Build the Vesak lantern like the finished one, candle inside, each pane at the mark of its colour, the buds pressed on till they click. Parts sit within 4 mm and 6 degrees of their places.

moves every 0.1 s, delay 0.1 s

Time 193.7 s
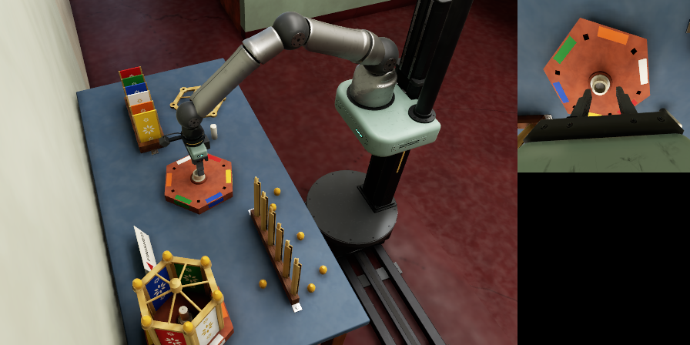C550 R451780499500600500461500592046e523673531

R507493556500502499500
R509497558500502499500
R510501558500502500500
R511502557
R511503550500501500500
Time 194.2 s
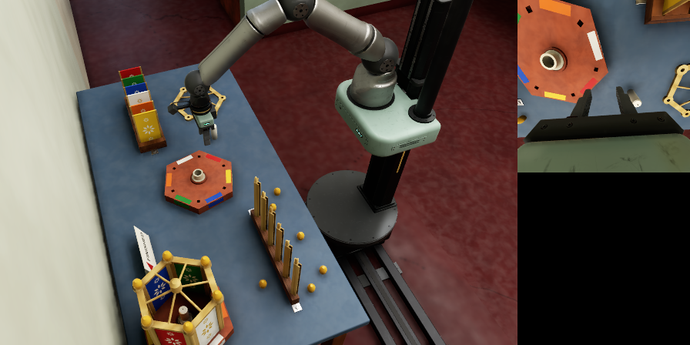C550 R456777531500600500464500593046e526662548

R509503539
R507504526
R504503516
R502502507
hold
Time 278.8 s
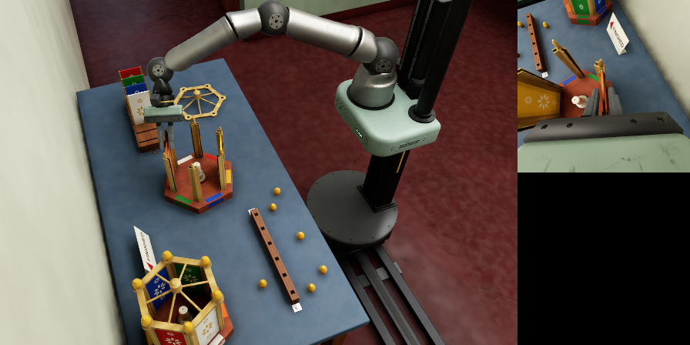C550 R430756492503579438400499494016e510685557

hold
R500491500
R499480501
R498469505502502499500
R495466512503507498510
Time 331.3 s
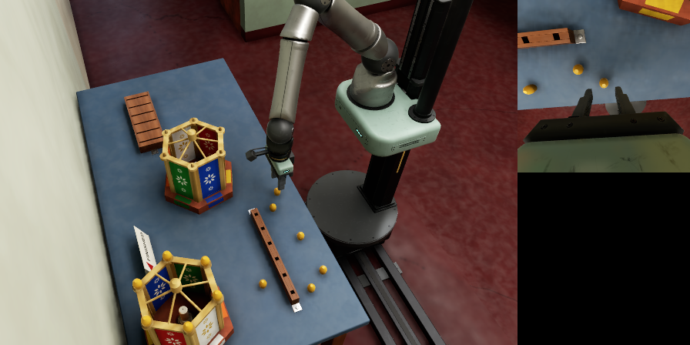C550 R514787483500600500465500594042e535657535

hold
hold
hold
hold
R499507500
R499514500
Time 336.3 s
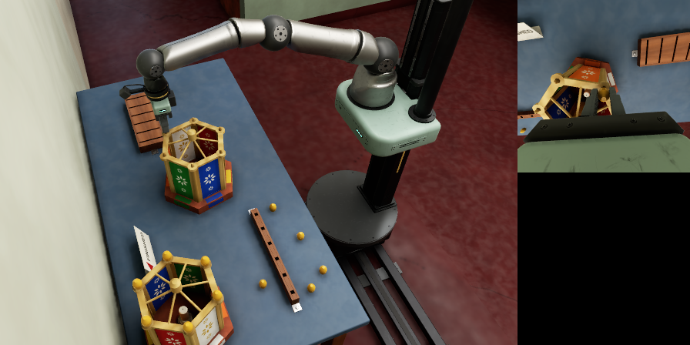C550 R429746504500600500468501595021e511689543

R500505500
R500506500
R500505500
R500505500
R500506500
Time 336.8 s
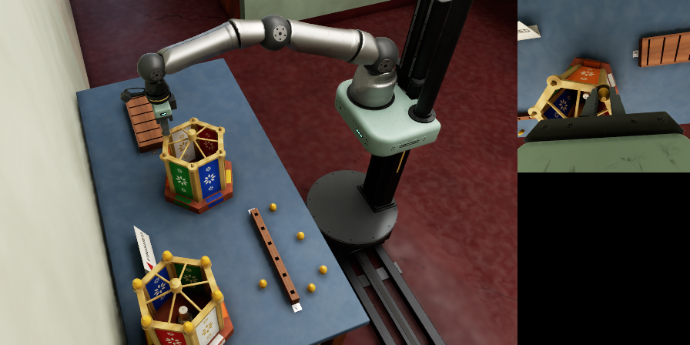C550 R429749504500600500468501595021e511689543

R500507500
R500508500
hold
hold
R500505499
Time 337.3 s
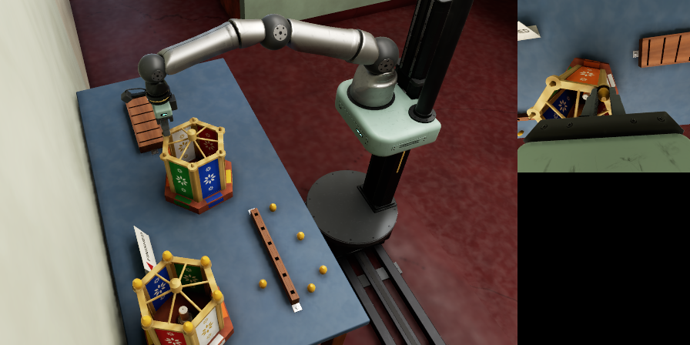C550 R429749505500600499468501595021e511688543

R500502499501500500514
R500501500
R500501500
hold
hold
hold
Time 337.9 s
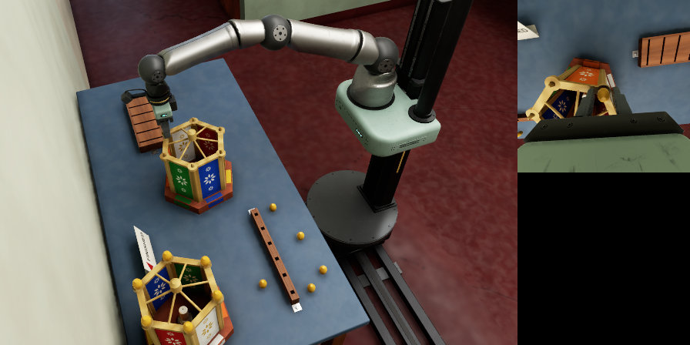C550 R429749505500600500468500595035e511688543

R500492500
R500483499
R501474496
R503470491500500500508
R510474478
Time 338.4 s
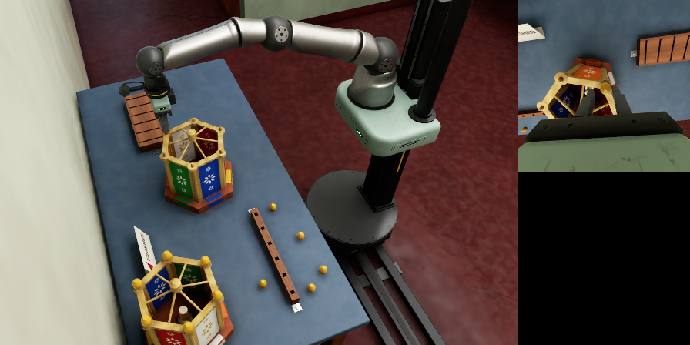C550 R429739503500600500468500595039e512688540

R519483463
R526493453
R532502451e511486487
R538510454e512479495
R542515460500499500500
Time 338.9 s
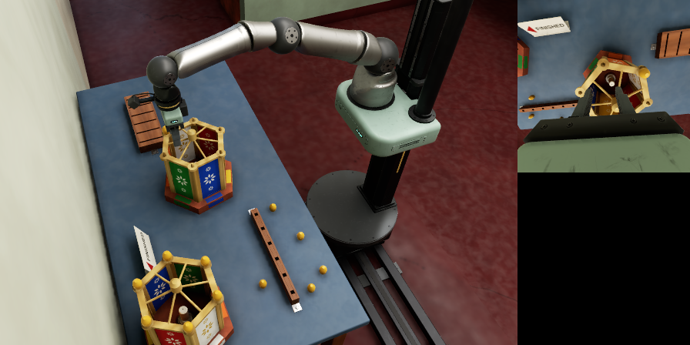C550 R442736481500600500468500595043e516684532

R547519466
R550522471
R551524477499499499500
R552527483
R552530490e512482504
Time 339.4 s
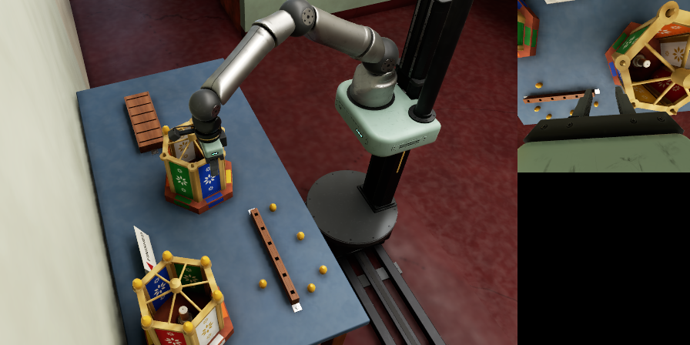C550 R472749463500600500467500594043e527667532

R553532495500499500500e511484503
R551534500e511486501
R550537503e510490499
R546540507
R540542510
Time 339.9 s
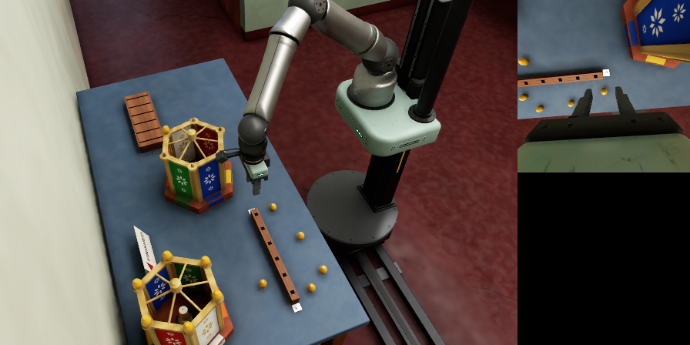C550 R498767463500600500466500594043e532661532

R531541510500499499500
R521537508
R511527504
R504517502
R501509501
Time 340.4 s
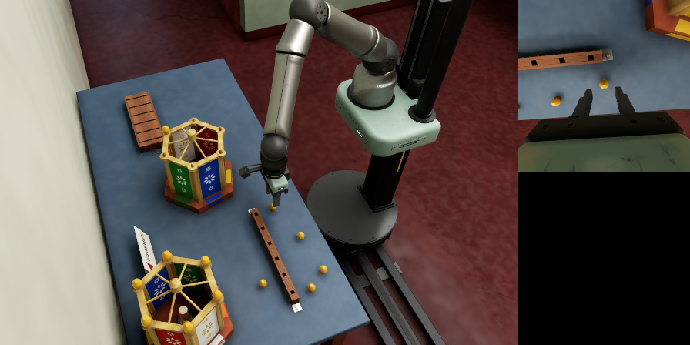C550 R510786467500600500465500594043e532663528

hold
hold
hold
hold
R500506500
R500513500
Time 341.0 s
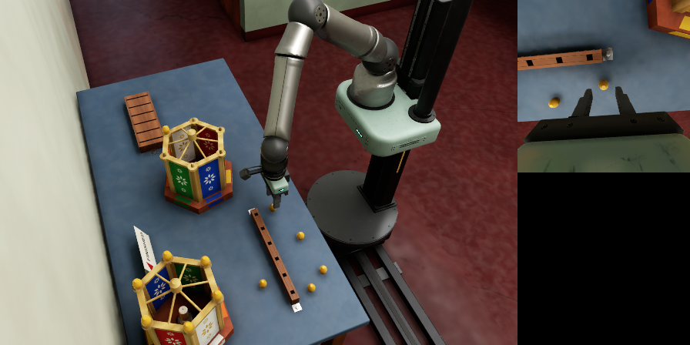C550 R510788467500600500465500594043e531665526

R500520500
R500522499500500501500
R500518500
R500512500
hold
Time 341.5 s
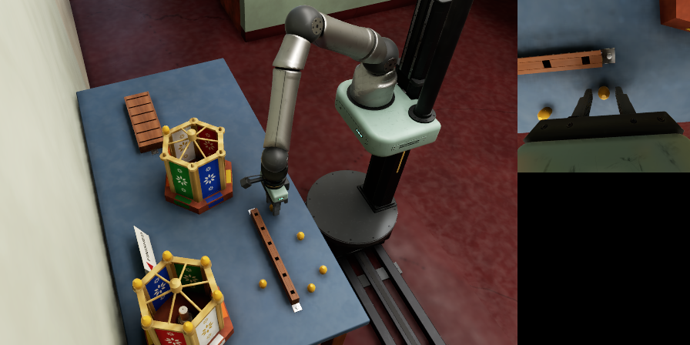C550 R510798467500600500465500594043e529670523

hold
R500500500500500500460
R500500500500500500460
R500500500500500500462
hold
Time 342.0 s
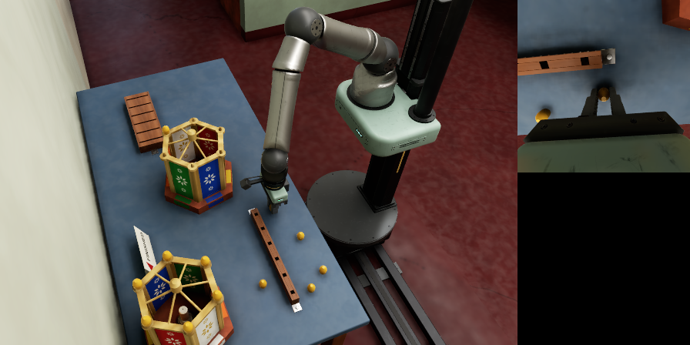C550 R510798467500600500465500594021e529670522

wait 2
R500491500e499496507
R500480500
R498463503
R495449505
R489442511
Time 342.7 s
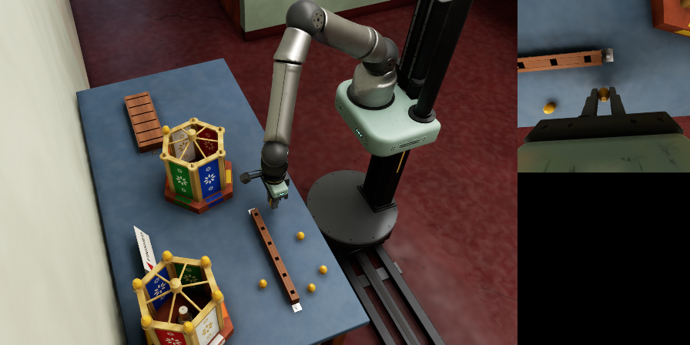C550 R510789467499600500465500594021e531665526

R482442517
R475447524500501499500
R470452529e507483533
R464459533e503489531
R459464536500501500500e501493527
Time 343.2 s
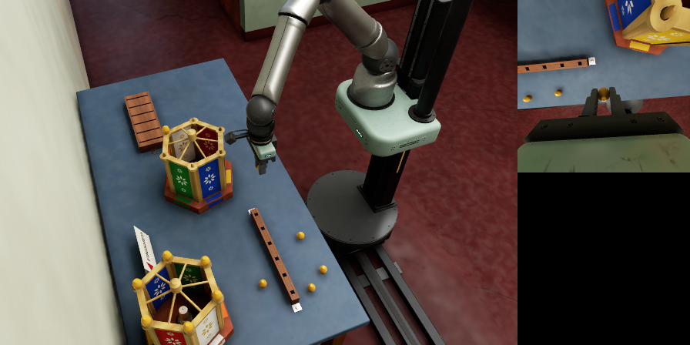C550 R499759478500600500466500594021e538651544

R456470537e498497523
R454475538e494502520
R452479539501501500500e490507518
R450483539
R449488538500501501500
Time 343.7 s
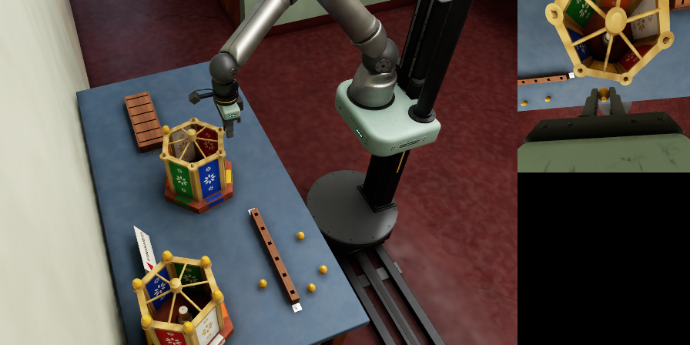C550 R471741501500600500467500594021e534652558

R450494535
R458502529
R468510521
R483513510
R494513503
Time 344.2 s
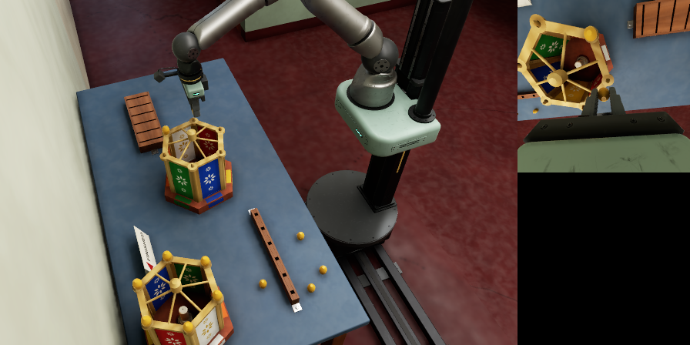C550 R450741517500600500468500595021e526660562

R499508500
R500503500500501500500
hold
hold
hold
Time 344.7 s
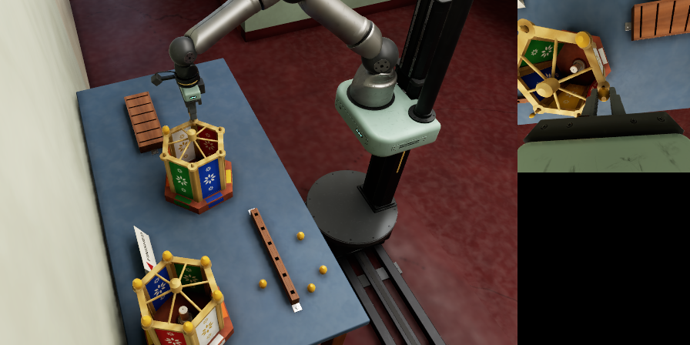C550 R449745518500600500469500595021e524662561

R500501499
R500503500
R499505500
R499506500
R500506500
R501505500
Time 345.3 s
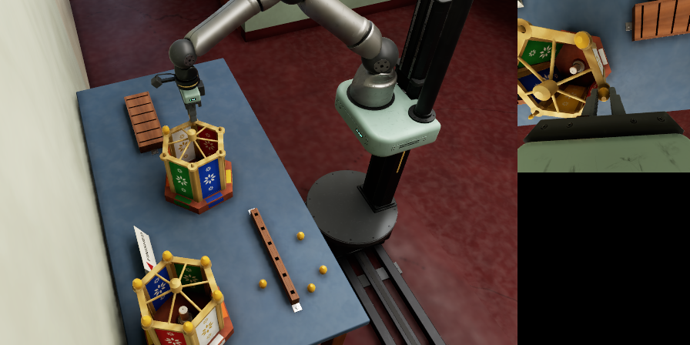C550 R448747517500600500469500595021e524663561

R500505500
R500506500
R500506500
R500507500
R500508500
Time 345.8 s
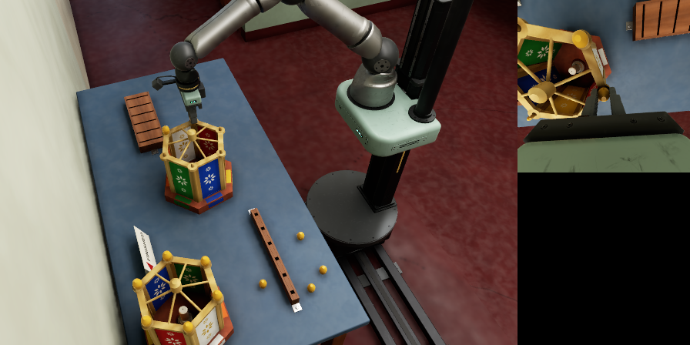C550 R448749517499600500469500595021e523663561

hold
hold
R500504500
R500501500500499499513
R500500500
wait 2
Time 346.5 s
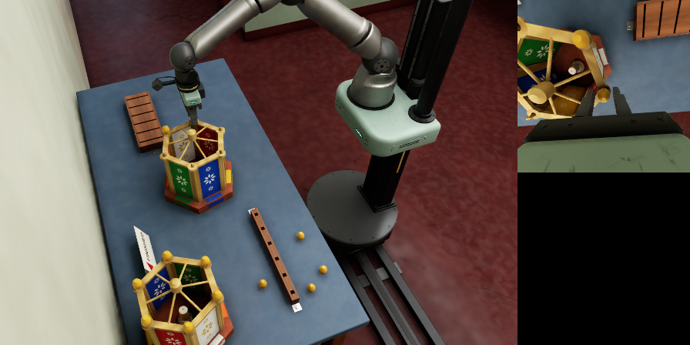C550 R448749517500600500468500595034e523664561

hold
hold
R500491500e501498503
R501482499e503495502
R504476497e507492499
R510476491500500500508e510489497
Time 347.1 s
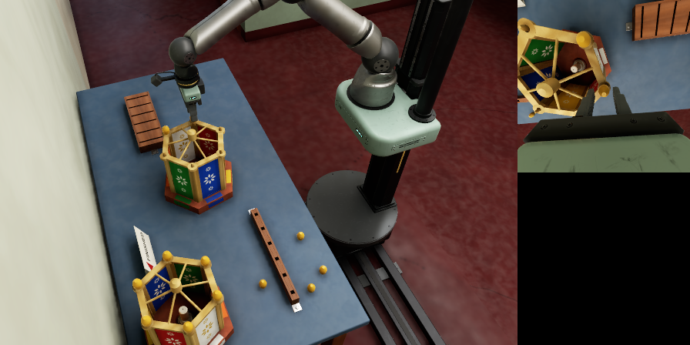C550 R449744517500600500468500595034e524662562

R523483480500500501500e515483495
R537494468
R544504462500500502500
R546510460499500502500
R547514460499499502500
